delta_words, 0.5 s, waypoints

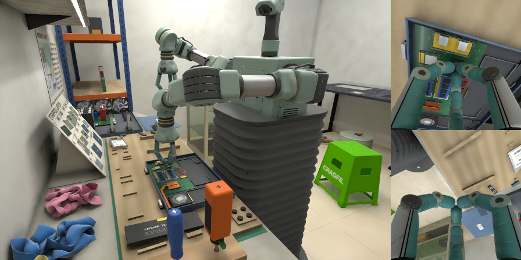R -125 191 1064, 0 100 0, -81 0 59, 5, tips 0 -10 133, 9 5 133, -9 6 133. L -110 418 814, 0 100 0, 37 0 93, 5, tips 0 10 146, 10 -5 146, -10 -5 146. Base. Camera 467, 0 33 94, 100 0 0

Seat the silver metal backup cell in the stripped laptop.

R right 0 tipaway 0 open 1t500500500i500500500m500499500 L right 1 down 9 near 1 cw 1 close 5t500497498i495502497m505502497 B500500500
